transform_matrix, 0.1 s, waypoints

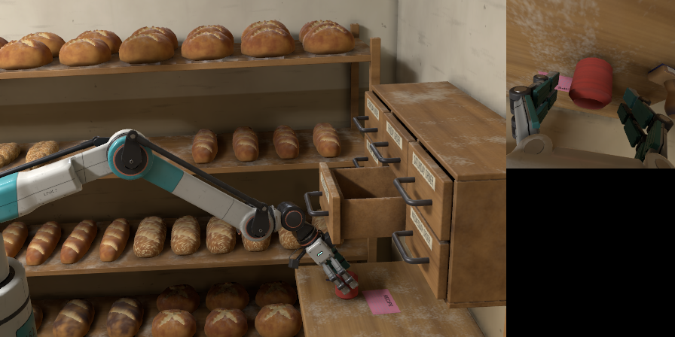R 978 203 59, 61 2 -79, -3 100 0, 100. Camera 728 -1411 958, 0 95 -33, 100 -2 -5
matrix: -0.791 -0.035 0.610 0.978 -0.026 0.999 0.023 0.203 -0.611 0.002 -0.792 0.059; gripper: 0.100

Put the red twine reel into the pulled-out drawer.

matrix: -0.789 -0.035 0.613 0.977 -0.026 0.999 0.024 0.203 -0.614 0.003 -0.790 0.061
